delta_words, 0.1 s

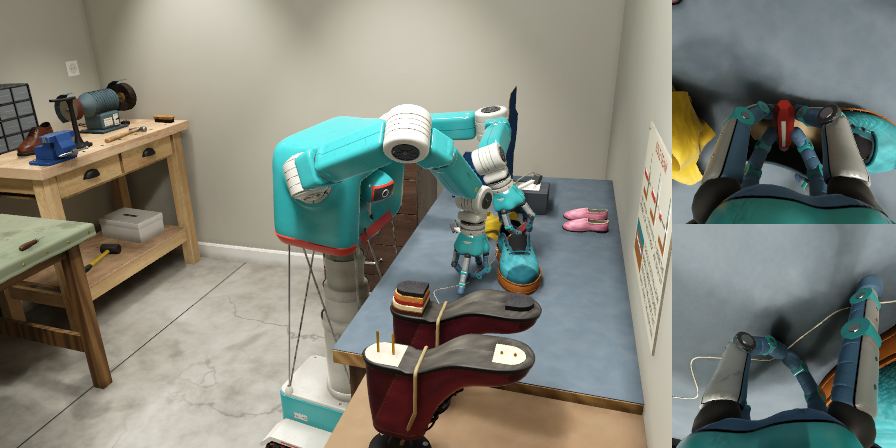R 297 664 1281, -2 100 0, 89 1 -46, 0, tips 0 -4 111, 88 0 115, 0 5 111, -88 0 115. L 454 582 1389, 43 90 -2, 63 -32 -71, 24, tips 0 19 123, 18 0 124, 0 -18 122, -19 0 121. Base. Camera 668, -2 36 93, 100 6 0

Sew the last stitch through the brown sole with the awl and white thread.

R left 1 up 6 near 2 ccw 3 tipright 2t500502498i500500501m500496497r499500499 L down 1 tipaway 0 close 15t500496498i496500498m500530479r530500480 B500500500
